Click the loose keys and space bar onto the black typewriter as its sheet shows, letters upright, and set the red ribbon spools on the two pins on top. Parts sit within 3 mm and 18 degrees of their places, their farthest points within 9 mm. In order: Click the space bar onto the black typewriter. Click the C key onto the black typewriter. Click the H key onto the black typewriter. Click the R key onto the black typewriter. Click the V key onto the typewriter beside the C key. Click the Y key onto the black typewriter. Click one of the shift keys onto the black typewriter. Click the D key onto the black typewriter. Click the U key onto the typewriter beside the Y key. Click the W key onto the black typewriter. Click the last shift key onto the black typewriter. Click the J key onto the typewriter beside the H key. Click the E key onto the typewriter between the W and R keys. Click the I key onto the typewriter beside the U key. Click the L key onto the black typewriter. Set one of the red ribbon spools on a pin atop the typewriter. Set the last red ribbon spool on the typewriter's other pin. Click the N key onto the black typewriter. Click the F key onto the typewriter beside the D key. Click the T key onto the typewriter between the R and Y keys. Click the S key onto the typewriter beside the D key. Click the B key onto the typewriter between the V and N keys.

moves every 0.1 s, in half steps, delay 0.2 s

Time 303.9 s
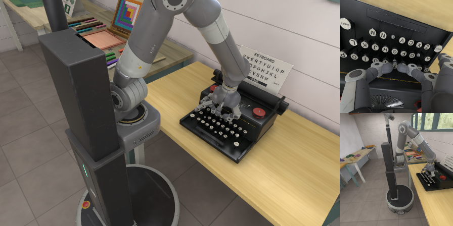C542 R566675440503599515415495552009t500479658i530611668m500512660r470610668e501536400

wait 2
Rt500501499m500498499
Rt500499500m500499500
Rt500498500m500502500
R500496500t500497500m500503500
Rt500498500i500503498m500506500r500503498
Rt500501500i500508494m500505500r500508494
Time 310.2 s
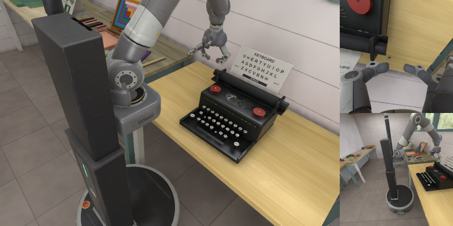C542 R562645514510599511415503553034t500470658i530624657m500528660r470619662e514520432

R557588545487486511500
R561592535488492514500
R562594529489496515500
R556590523491500511500
R548580516492502509500
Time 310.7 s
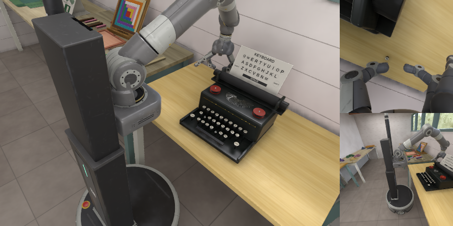C542 R577668528499600496407500538034t500470658i530624657m500528660r470619662e535546453

R538566510496502507500
R527550506498502503500
R516532500
R509518501
R505508499
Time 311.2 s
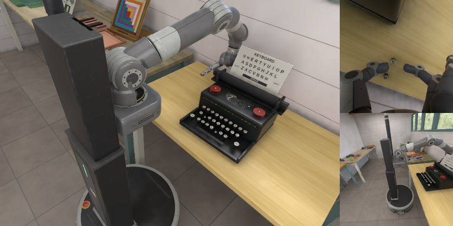C542 R588687531491599490408495539034t500470658i530624657m500528660r470619662e544574465

R501502498500500500500
hold
hold
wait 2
R502506501502500501500t500505500m500495500
R502514501
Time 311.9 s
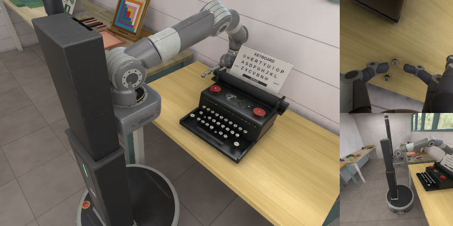C542 R588688531491599490408495539034t500470658i530624657m500528660r470619662e544575465

R500522500t500505500m500495500
R500522500500498500500t500503500m500495500
R500518500t500503500m500495500
R502510501t500503500m500495500
R500504500t500504500m500495500
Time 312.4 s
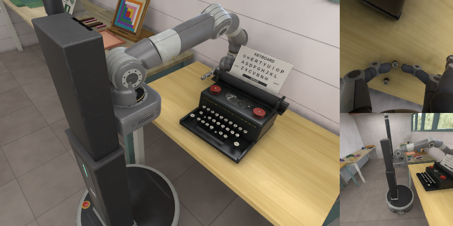C542 R588693531490599491408495538023t500475658i530624657m500521660r470619662e545578466

Rt500504500m500495500
Rt500504500m500495500
Rt500504499m500495500
Rt500504499m500495500
Rt500500499m500499500
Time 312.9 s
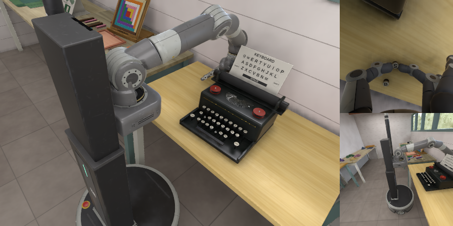C542 R588694531490599491408495538010t500480658i530624657m500513660r470619662e545579466

Rt500501499i500497503m500497498r500504497
Ri500494505r500502499
Rt500503499i500493506m500496498r500499500
Ri500492506r500497502
Ri500493506r500498501
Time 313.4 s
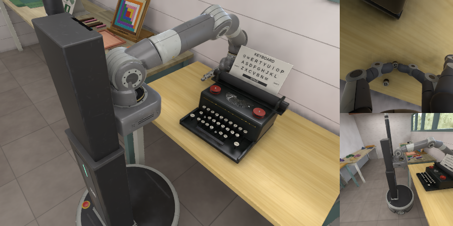C542 R588694531490599491408495538009t500480658i530621660m500513660r470620661e545579466

Ri500494504
hold
Ri500500499r500504497
Ri500499500
R500498500
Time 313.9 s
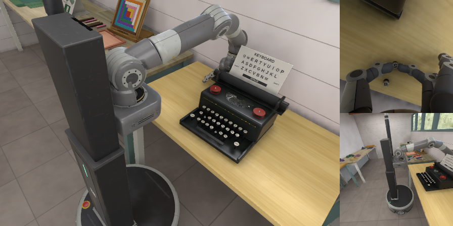C542 R588694531490599491408495538009t500480658i530612667m500513660r470612668e545579466

R500486500
R500468500
R498440499
R495414497
R490392497e486434476
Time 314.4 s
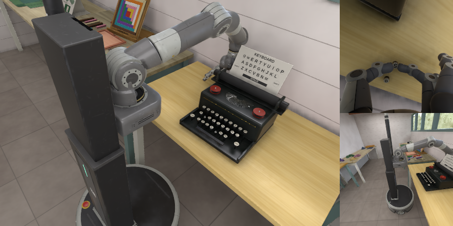C542 R588687531491599491408495538009t500480658i530611667m500513660r470614666e544574465

R484380495500502500500
R474378492
R466380487499502502500
R448390482499504502500
R432402474499504502500
